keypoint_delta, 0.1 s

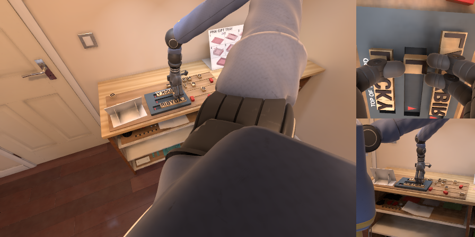R -20 656 740, -1 100 1, 36 1 -93, 28, tips 0 -26 158, 15 25 160, -15 25 159. Base. Head -59 51. Camera 708, 0 78 63, 100 0 0

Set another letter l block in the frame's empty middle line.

R503500502505501486494500514t500502499i500498499m500498499 B500500500 E501500
